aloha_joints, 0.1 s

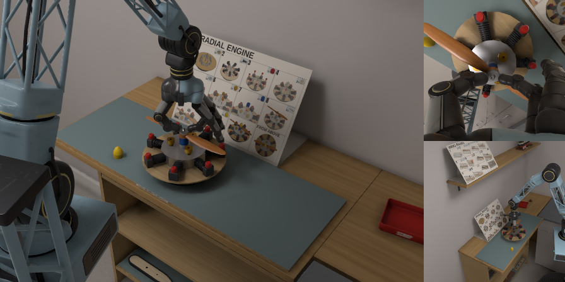R joints 2 19 -14 125 6 36 53, 554 -136 1041, 1 -2 -100, 27 -96 2, 18, tips 0 -24 158, 30 100 174, 0 17 160, -30 100 174. Torso joints 560. Base. Camera -526 -553 1844, 77 24 -59, 31 -95 1
[0.038, 0.329, -0.252, 2.178, 0.108, 0.635, 0.931, 0.12, 0.000, -0.024, 0.158, 0.030, 0.100, 0.174, 0.000, 0.017, 0.160, -0.030, 0.100, 0.174, 0.560, 0.000, 0.000, 0.000]

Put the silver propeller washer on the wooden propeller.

[0.038, 0.329, -0.252, 2.179, 0.107, 0.634, 0.931, 0.02, 0.000, -0.023, 0.158, 0.030, 0.100, 0.174, 0.000, 0.015, 0.159, -0.030, 0.100, 0.174, 0.560, 0.000, 0.000, 0.000]
